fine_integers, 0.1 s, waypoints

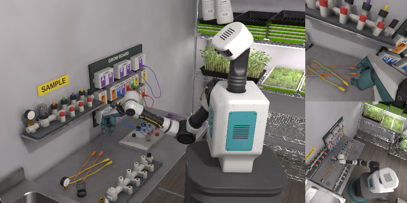R 523 -367 174, 20 25 -95, 79 -61 1, 12, tips 15 28 124, 15 65 125, 6 44 75, -10 40 66, -21 39 59. Base. Camera 272 1067 975, 1 -92 -40, -100 -1 0
52343,-36731,17379,-26646,-13203,-4391,1173,1499,2766,12421,1522,6504,12509,616,4373,7462,-968,4023,6561,-2132,3902,5945,0,0,0

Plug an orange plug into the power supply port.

52662,-37868,14746,-25818,-14921,-3642,1181,1500,2770,12422,1500,6561,12516,609,4362,7459,-970,4028,6570,-2106,3979,5875,10,50,4
